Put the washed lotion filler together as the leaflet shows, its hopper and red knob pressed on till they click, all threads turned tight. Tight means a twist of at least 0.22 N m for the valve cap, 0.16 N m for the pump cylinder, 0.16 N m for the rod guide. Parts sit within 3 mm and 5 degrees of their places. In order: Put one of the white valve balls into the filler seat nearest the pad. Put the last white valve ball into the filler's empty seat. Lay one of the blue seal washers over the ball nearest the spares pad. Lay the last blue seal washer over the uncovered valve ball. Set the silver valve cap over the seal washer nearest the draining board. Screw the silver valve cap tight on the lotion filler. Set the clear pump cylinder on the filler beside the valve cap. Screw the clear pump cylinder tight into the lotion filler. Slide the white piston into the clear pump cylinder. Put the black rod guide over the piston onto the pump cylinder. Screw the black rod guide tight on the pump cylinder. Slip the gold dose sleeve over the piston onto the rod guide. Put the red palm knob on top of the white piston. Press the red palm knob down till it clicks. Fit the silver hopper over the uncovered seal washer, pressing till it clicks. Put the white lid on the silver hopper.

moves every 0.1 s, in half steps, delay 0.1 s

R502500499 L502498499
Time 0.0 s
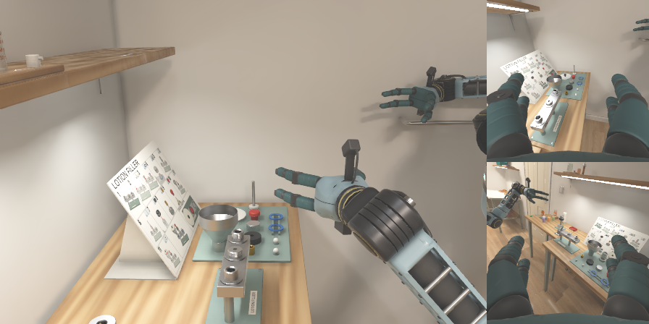C518 R612560559423511437436482575112t519434631i519566631m481566631r481434631e721548556 L529567427479510597597509520111t519566631i519434631m481434631r481566631e594615376

R502496499 L502496499
R502488499e500488500 L502488499e500488500
R503474501e500474500 L503474501e500474500
R503460501e500460500 L503460501e501460502
R503448501e500452500 L503448501e500452500
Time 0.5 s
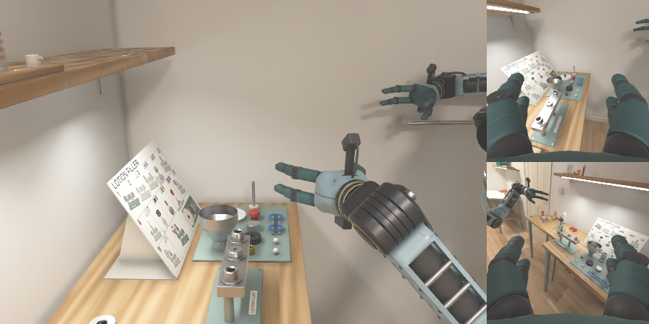C518 R612558559423511437436482575112t519434631i519566631m481566631r481434631e721546556 L529564427479510597598509520111t519566631i519434631m481434631r481566631e594613376

R502438499e499448498 L502438499e495444498
R502442499e499450498 L502442499e496446497
R502448499e500452500 L502448499e497450499
R502452499e500452500 L502452499e500452500
R502450499e500452500 L502450499e500452500
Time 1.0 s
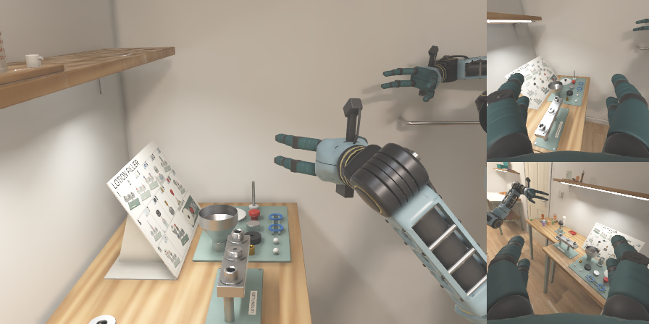C518 R612544559423511437436482575112t519434631i519566631m481566631r481434631e721534556 L529551427479511597598509520111t519566631i519434631m481434631r481566631e593601376

R503452501e500452500 L502452499e500452500
R503452501e500452500 L502452499e500452500
R502452499e500452500 L503452501e500452500
R502452499e500452500 L503450501e500452500
R502452499e500452500 L503450501e500452500
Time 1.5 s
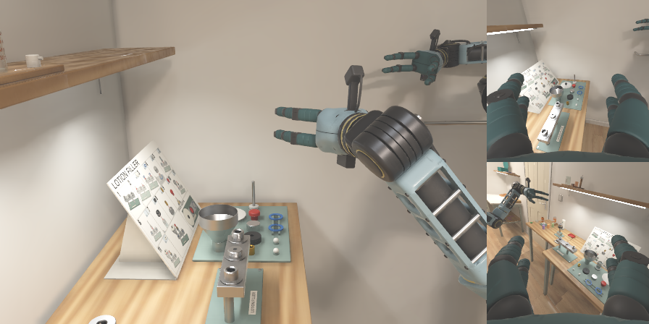C518 R612533559423511437436482575112t519434631i519566631m481566631r481434631e721523556 L529540427479511597598509520111t519566631i519434631m481434631r481566631e593590376

R503454501e500452500 L502452499e500452500
R503454501e500452500 L502452499e500454500
R502454499e500454500 L502454499e501454502
R502452499e500454500 L502454499e501454502
R502454499e501454502 L502456499e503454501
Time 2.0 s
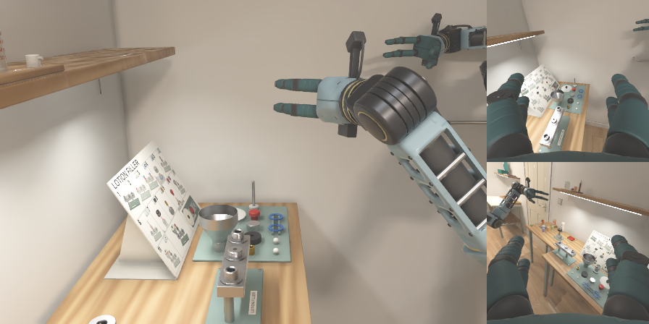C518 R612523559423511437436482575112t519434631i519566631m481566631r481434631e721512556 L529530427479510597598509520111t519566631i519434631m481434631r481566631e593579376

R502462499e501454502 L502462499e505458502
R502474499e501464502 L503472501e505468502
hold
hold
hold
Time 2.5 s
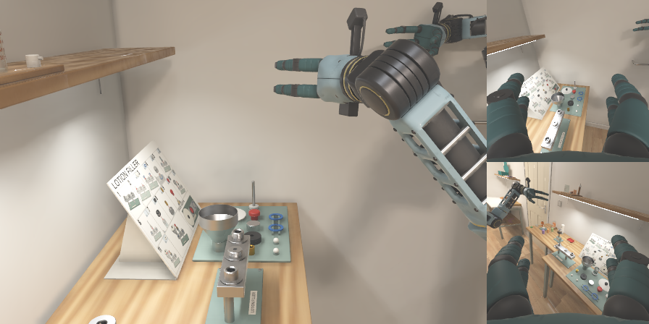C518 R612516559423511437436482575112t519434631i519566631m481566631r481434631e721503557 L529523427479510597598509520111t519566631i519434631m481434631r481566631e594571376

B501500500
B506502503
B516505508
B527508513
B537511518
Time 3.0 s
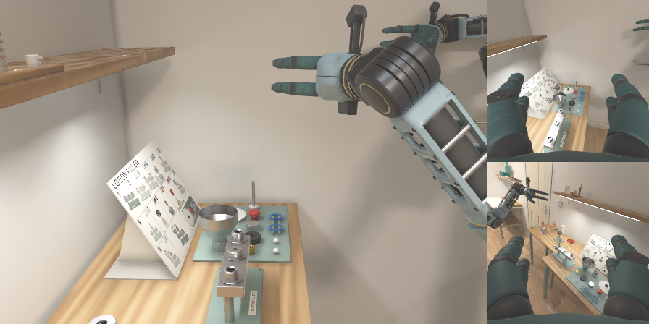C518 R607515558424511436435481574112t519434631i519566631m481566631r481434631e716503557 L527522425477510597597510522111t519566631i519434631m481434631r481566631e592571376

B545514522
R490500498 B551516525
B554518527
B556518528
B556518528
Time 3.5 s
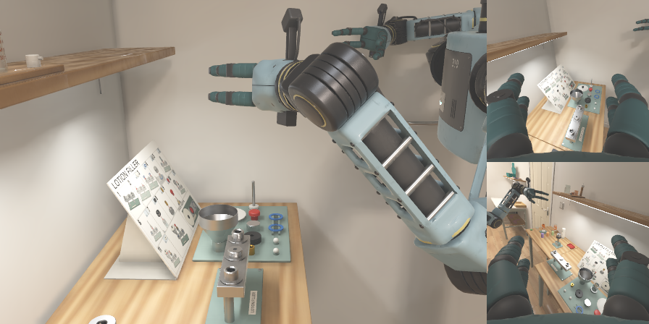C518 R569516552430511429429482568112t519434631i519566631m481566631r481434631e682503561 L501522412469511594595509531111t519566631i519434631m481434631r481566631e574571369

B554517527
B550516525
B544514522
B536511518
B527508513
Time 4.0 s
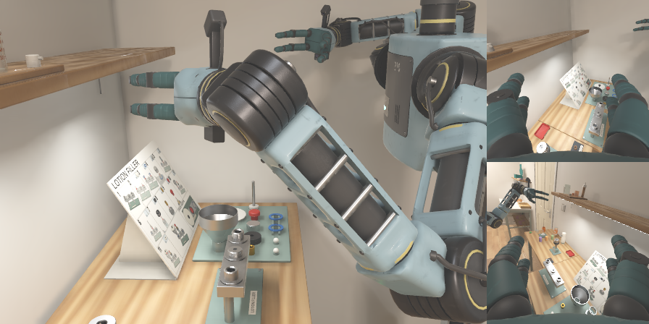C518 R532516541437511423422482560112t519434631i519566631m481566631r481434631e643503561 L478523396460511591591509539111t519566631i519434631m481434631r481566631e554571360

B516505508
B506502503
hold
hold
hold
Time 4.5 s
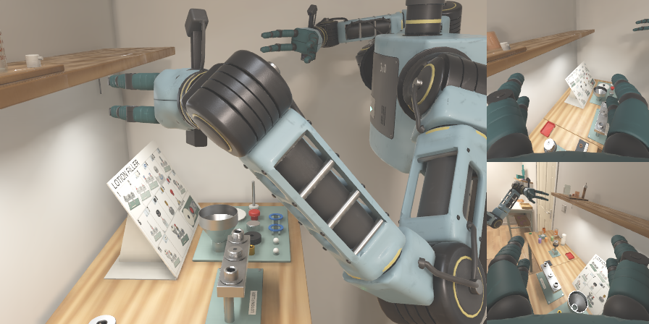C518 R526516539439511422421482559112t519434631i519566631m481566631r481434631e633504560 L475522392458510590591509541111t519566631i519434631m481434631r481566631e549571357

hold
L495502498
hold
hold
hold
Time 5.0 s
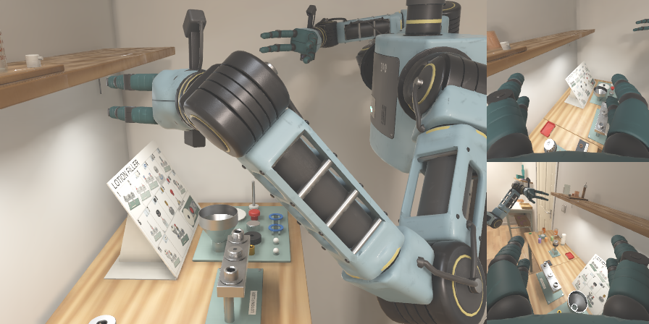C518 R525516539439511422421482559112t519434631i519566631m481566631r481434631e633503561 L474523392458510590591509541111t519566631i519434631m481434631r481566631e549571357

hold
hold
hold
hold
R496502497
R488508493502498499500
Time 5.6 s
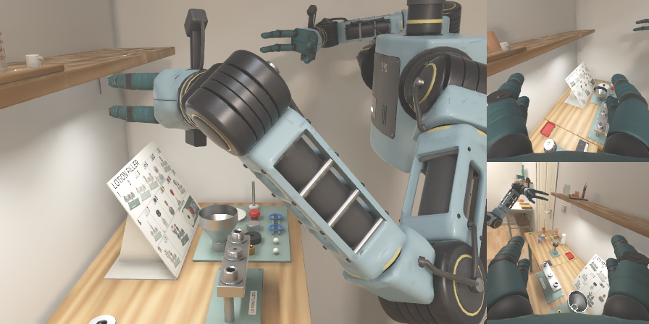C518 R526516539439511422421482559112t519434631i519566631m481566631r481434631e633503560 L474522392458510590591509541111t519566631i519434631m481434631r481566631e549571357

R473518486503496496500
R456530479504496494500e452480539
R442542468505494491500e438476550
R432556455505494491500e418482560
R425568441502492490500e402496569
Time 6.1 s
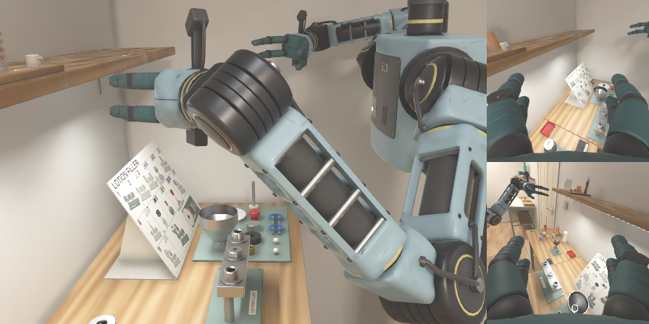C518 R518521535442515420419483556112t519434631i519566631m481566631r481434631e625501568 L474522392458510590591509541111t519566631i519434631m481434631r481566631e549571357

R423582428500492491500e384510572
R424594417497494490500e376526571
R431602407493498490500e371554564
R441606397489502487500e373584555
R453608394487508486500e384612540
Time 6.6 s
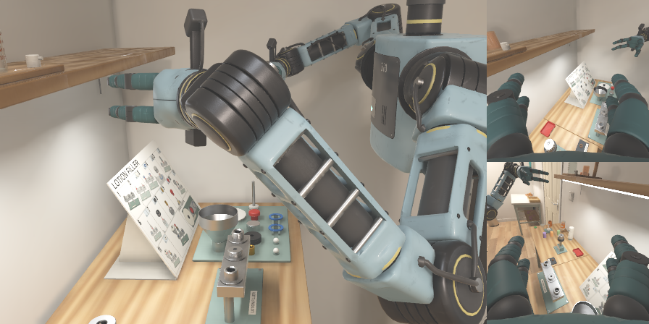C518 R500540518448518416414490551112t519434631i519566631m481566631r481434631e598505584 L474522392458511590591509541111t519566631i519434631m481434631r481566631e549571357

R463606396483514484500e403638525
R472604405481522478500e427656504
R480602417481528474500e457670485
R488602435483536468500e492674466
R494604456484542463500e525670446
